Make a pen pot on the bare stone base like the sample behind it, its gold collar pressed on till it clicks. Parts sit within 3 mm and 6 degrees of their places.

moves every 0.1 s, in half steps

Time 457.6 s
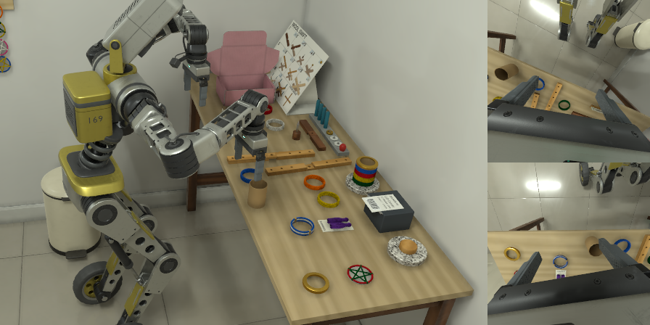C533 R523733602500600500453500588110e477692548 L478718680500600500453500588110e457675748

R500500500500500500469
R500500500500528500500
R500500500500572500500
R500500500500602500500
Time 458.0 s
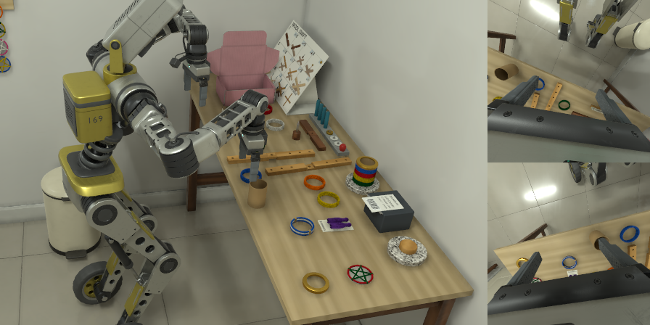C533 R523733602500600500475500597110e477691548 L478718680500600500453500588110e457675748

R500500500500610500500
R504506507501588502500
R507514519501550509500
R511526533504524516500
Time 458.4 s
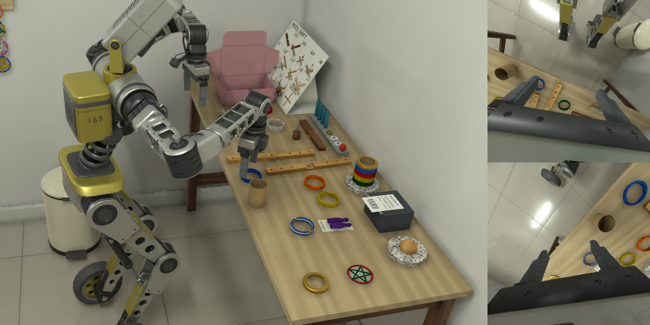C533 R524735605496600501537500593079e480693549 L478718680500600500453500588110e457675748

R516536545509520519500
R518540550511522520500
R518540551510522522500
R517540553513524521500
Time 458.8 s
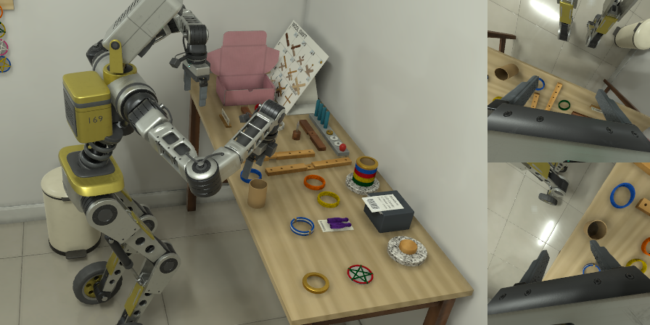C533 R528743616481598511551500586079e493710556 L478718680500600500453500588110e457675748

R519542554514524521500e532548533
R520542552515524519500e523530526
R520542552515524519500e518526522
R516542549516524517500
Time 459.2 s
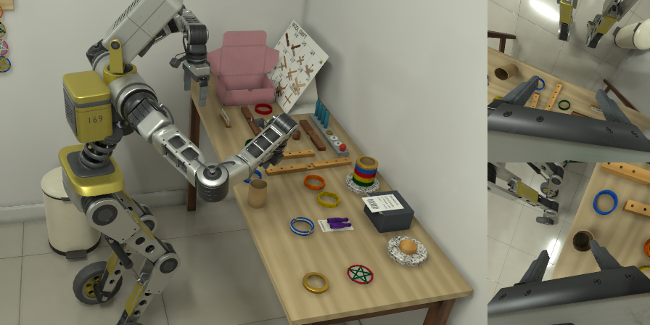C533 R532751625471593524564500577079e499719562 L478718680500600500453500588110e457675748

R515542546516522515500
R514538538513518512500
R510534528508510507500
R505524516505506504500
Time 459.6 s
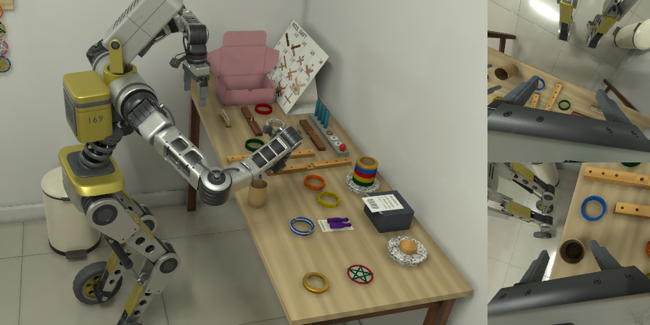C533 R534760634466587536574500568079e500724566 L478718680500600500453500588110e457675748

hold
hold
hold
hold
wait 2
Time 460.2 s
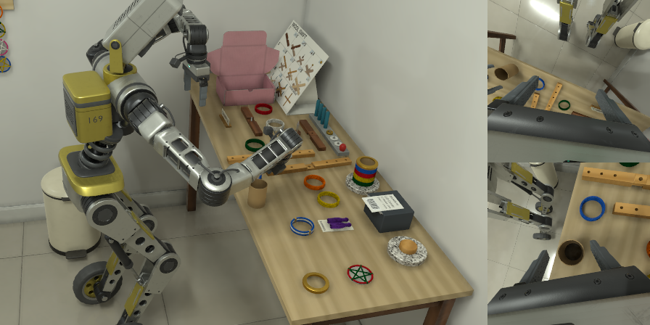C533 R535761634467587537574500567079e500725566 L478718680500600500453500588110e457675748

R501520496
R502540494
R499554496
R501556498
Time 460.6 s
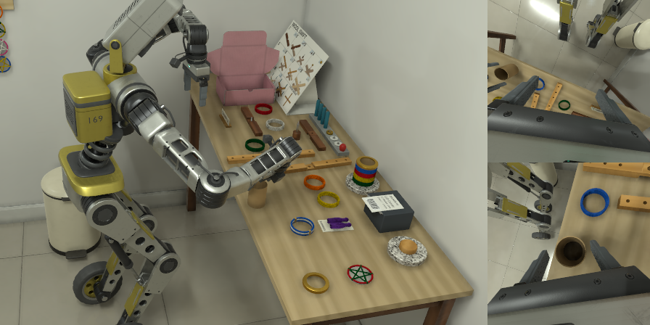C533 R535769633466587537574500567079e499726566 L478718680500600500453500588110e457675748

R500550500
R500538500
R500520500
hold
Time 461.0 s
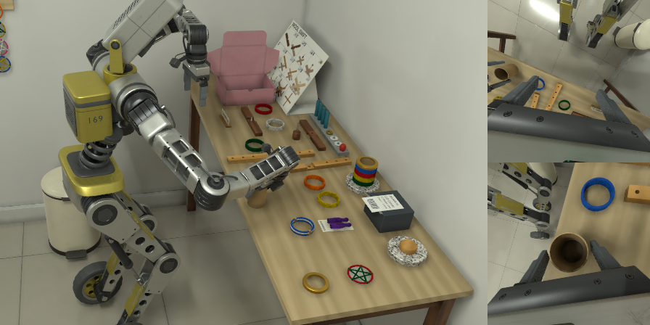C533 R535776633466587537574500567079e498729566 L478718680500600500453500588110e457675748

hold
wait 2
R500498500500500500476
hold
hold
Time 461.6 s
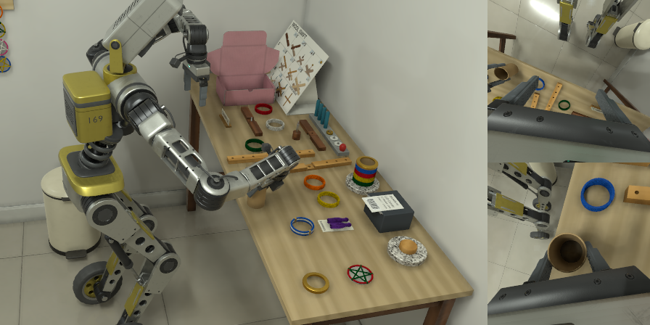C533 R535776633466587537574500567058e498729566 L478718680500600500453500588110e457675748

hold
R500488500
R500464500500500500497
R502438501500500500497
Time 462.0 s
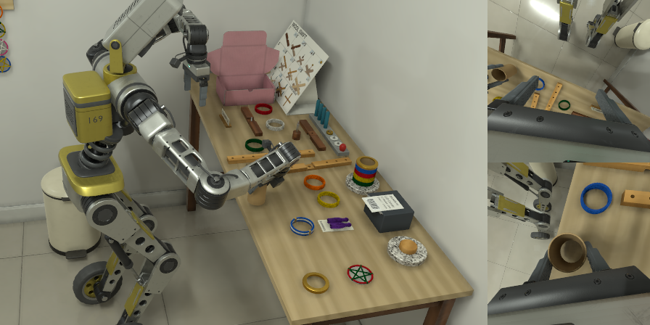C533 R535771633466587537574500567058e499728566 L478718680500600500453500588110e457675748

R500420500
R500420500
R500436500
R500462500
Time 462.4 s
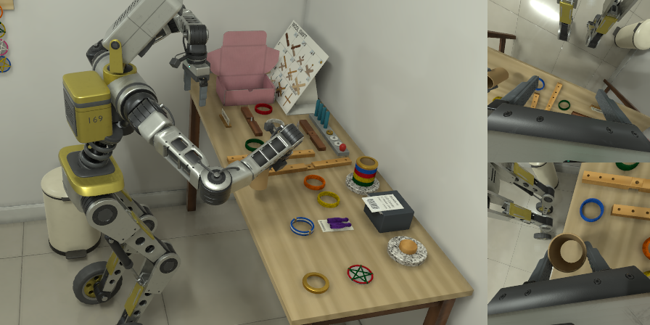C533 R535756633467587537574500567058e500724566 L478718680500600500453500588110e457675748

R500484500
hold
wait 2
B500500498
B498500492
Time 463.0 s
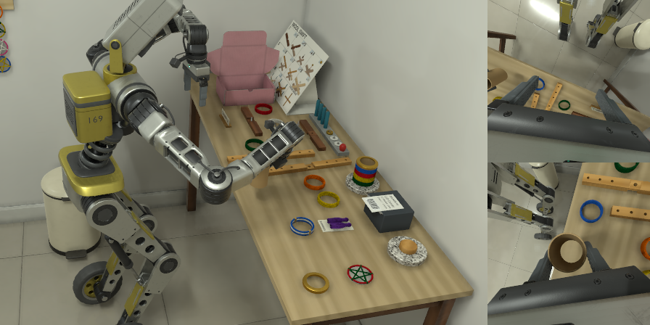C533 R535755633466587537574500567058e501723566 L478718680500600500453500588110e457675748

B497500484
B495500475
R499500498 B493500466
B491500457
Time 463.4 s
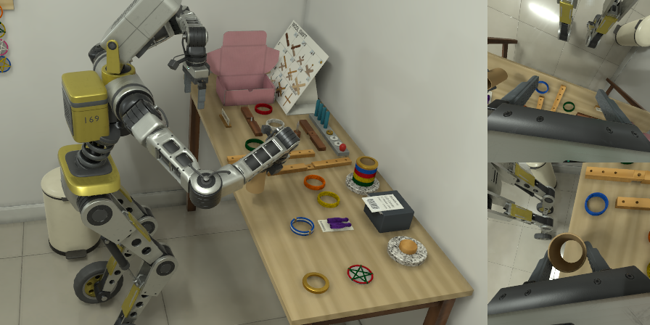C533 R531755624469587539579500562058e492723559 L478718675500600500459500591110e461675744

R499498498 L499500498 B490501450
B489501443
B487501437
R499500498 B486501431
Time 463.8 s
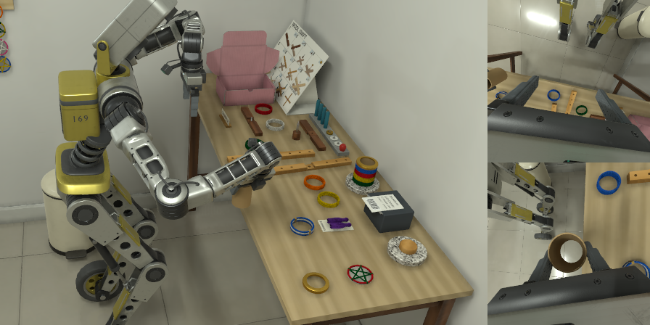C533 R519755603476587544588500548058e470723545 L475718661500600500475500597110e470675732

R499500498 B485501426
B484501422
B484501420
B484501418
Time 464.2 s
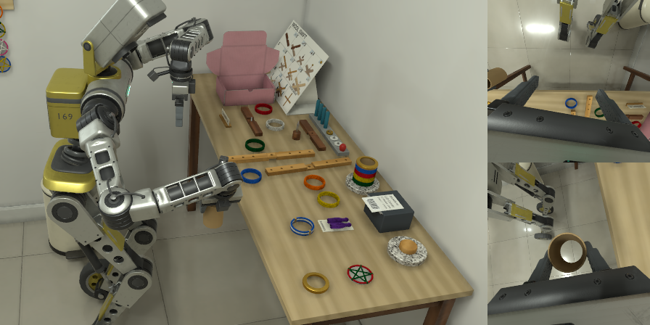C533 R497755577486587548596500527058e436723533 L468718644500600500497500600110e479675715

L500500500 B483501416
B483501415
B483501416
B484502419
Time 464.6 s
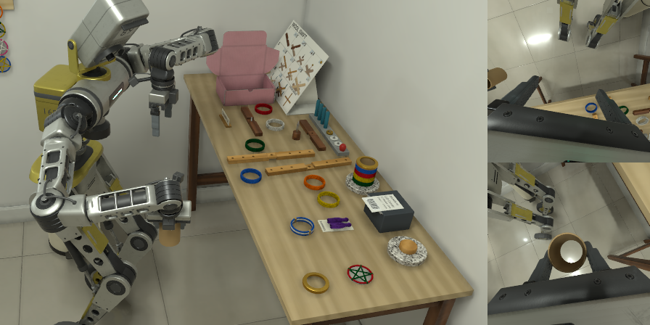C533 R467755556499587550600500502058e398723528 L456718628500600500522500598110e484675694

B484502421
B485501425
B486500429
B487501434
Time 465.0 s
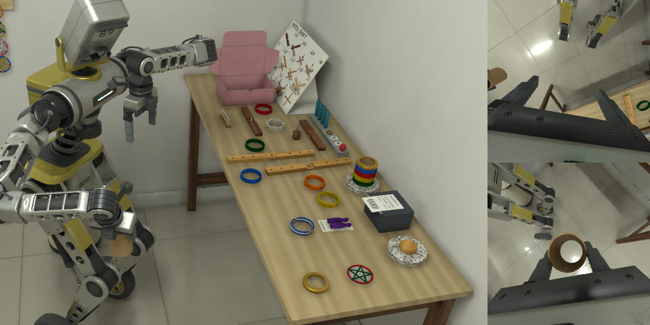C533 R437755544510587549598500480058e363723532 L442718617500600500543500590110e483675674

B488501440
B489501447
B491500455
R502500501 B492500462
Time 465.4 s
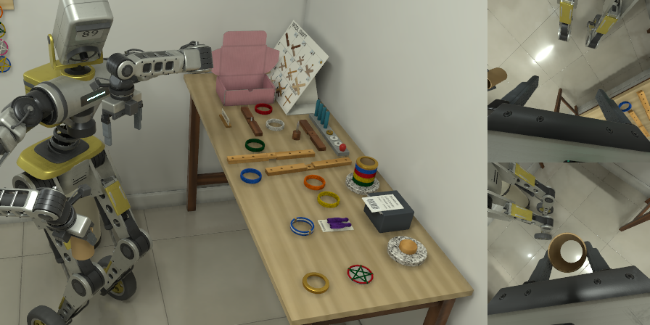C533 R414755540518587547593500464058e338723540 L430718611500600500557500582110e481675661

L502500501 B494500470
R502500501 B496500479
B498500488
L502500501 B501500496
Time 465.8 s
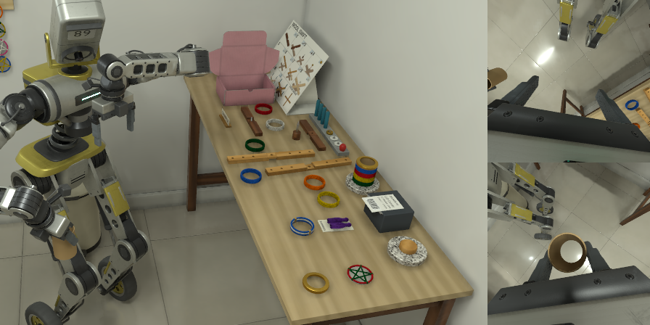C533 R405755539521587545591500458058e329723544 L425718609500600500562500578110e479675655

R502500501 B509500500
B521500501
B533500501
B544500500
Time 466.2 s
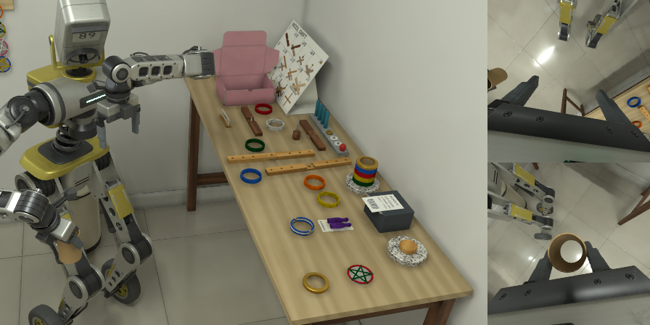C533 R410755534521587545591500458058e335723539 L431718604500600500563500578110e485675651

B553500500
B561500500
B565500501
B566500501
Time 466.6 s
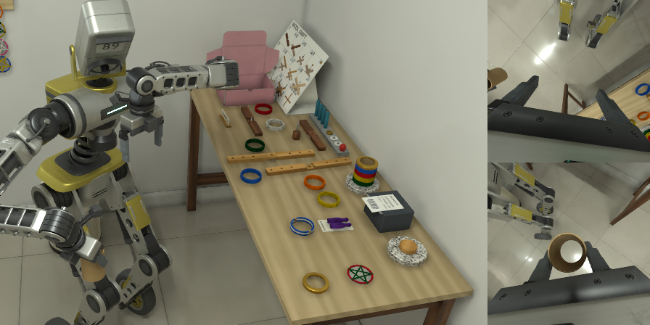C533 R430755519521587545591500458058e355723523 L451718589500600500563500578110e504675635

B565500501
B562500500
B557500500
B549500500
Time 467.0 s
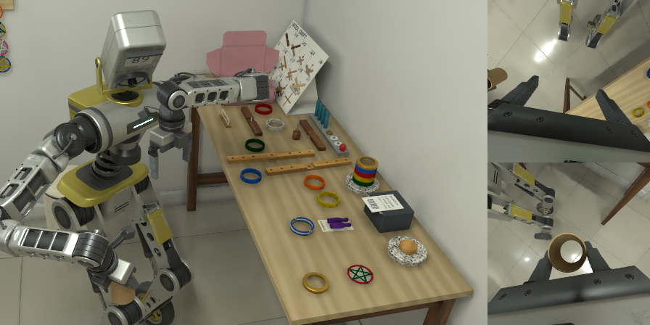C533 R451755502521587546591500458058e376723507 L472718572500600500562500578110e525675619

B539500501
B527500501
B515500500
hold
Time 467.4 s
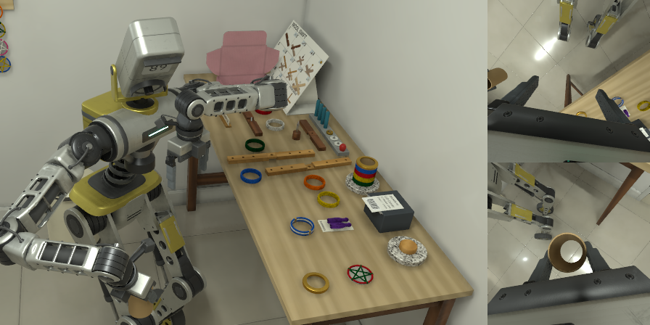C533 R461755494520587546591500459058e386723498 L482718564500600500562500578110e535675611

hold
hold
hold
hold
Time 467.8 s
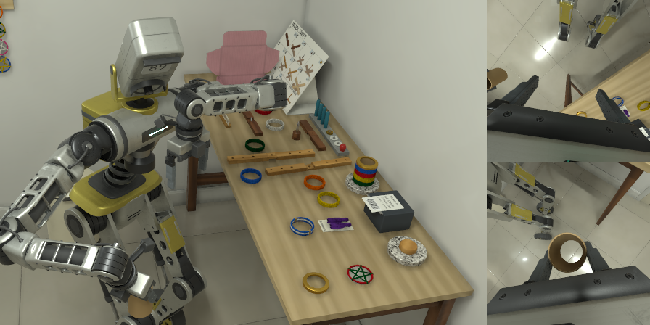C533 R461755494521587546591500458058e386723499 L481718564500600500562500578110e535675611

B501500502
B506500510
B513500522
B521501536
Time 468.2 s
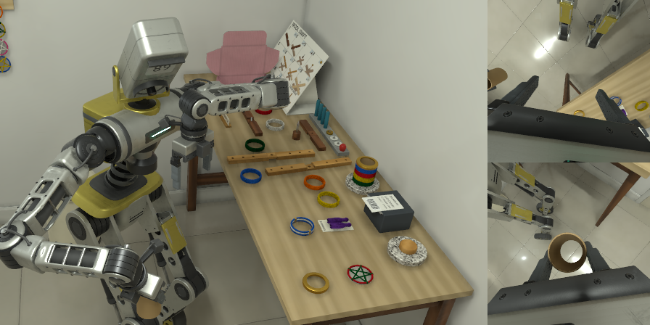C533 R469755493519587546593500462058e391723496 L486718564500600500559500581110e537675613

R504500499 B527501547
R504500501 B532502557
L502500501 B537502565
B541503572
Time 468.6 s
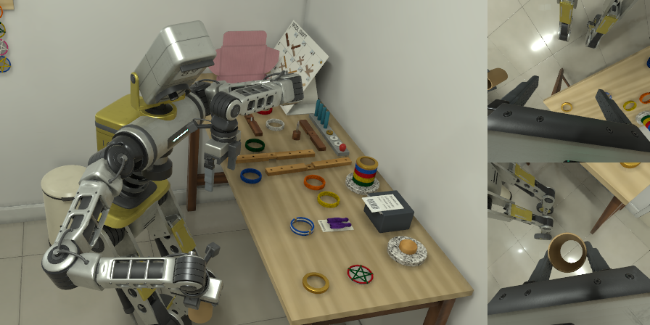C533 R502755493510587549598500479058e422724483 L507718566500600500544500590110e547675622

R502500501 B543503576
B544503579
B544503579
B543503576
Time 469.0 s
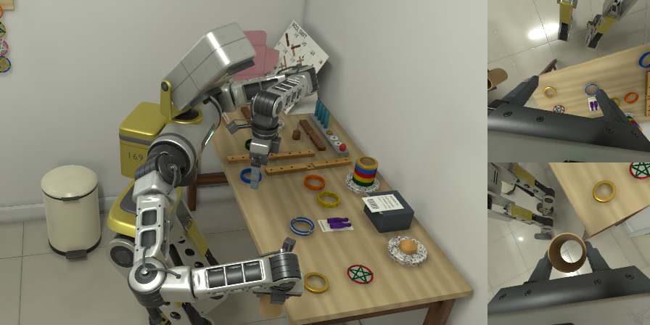C533 R545755502499587550600500502058e470724473 L533718574500600500522500598110e559675637

B541503571
L499500502 B537502565
B532502557
B526501548
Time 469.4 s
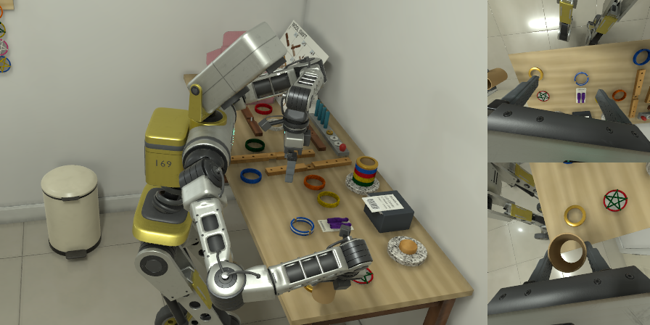C533 R577755516489587549598500521058e511724474 L552718584500600500504500600110e567676652

B520501536
B513500524
L499500498 B506500511
R497500497 L497500497
